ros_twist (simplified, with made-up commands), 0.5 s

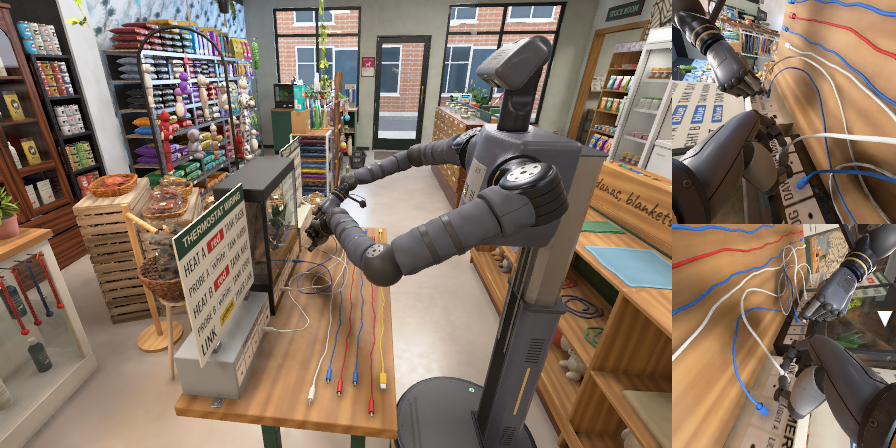R 598 -301 961, 65 -1 -76, 1 100 0, 1, tips 18 35 106, 21 57 108, 7 45 62, -10 43 55, -22 42 51. L 599 -126 958, 63 2 -77, -1 100 2, 1, tips 16 -35 106, 20 -57 109, 6 -45 62, -10 -43 55, -22 -42 50. Base. Camera 388 901 1526, 10 -91 -41, -99 -11 0

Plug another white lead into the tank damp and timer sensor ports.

right_twist: {linear: {x: 0.027, y: 0.001, z: -0.055}, angular: {x: -0.09, y: 0.02, z: -0.07}}
right_gripper: {position: 0.000}
right_thumb: {thumb_x: 0.001, thumb_y: -0.001, thumb_z: 0.003}
right_index: {index_x: 0.000, index_y: 0.000, index_z: 0.000}
right_middle: {middle_x: 0.000, middle_y: 0.000, middle_z: 0.002}
right_ring: {ring_x: 0.000, ring_y: 0.000, ring_z: 0.000}
right_little: {little_x: 0.000, little_y: 0.000, little_z: 0.000}
left_twist: {linear: {x: 0.025, y: 0.002, z: -0.054}, angular: {x: 0.23, y: 0.15, z: 0.08}}
left_gripper: {position: 0.000}
left_thumb: {thumb_x: 0.000, thumb_y: 0.000, thumb_z: 0.000}
left_index: {index_x: 0.000, index_y: 0.000, index_z: 0.000}
left_middle: {middle_x: 0.000, middle_y: 0.000, middle_z: 0.000}
left_ring: {ring_x: 0.000, ring_y: 0.000, ring_z: 0.000}
left_little: {little_x: 0.000, little_y: 0.000, little_z: 0.000}
cmd_vel: {linear: {x: 0.000, y: 0.000}, angular: {z: 0.000}}
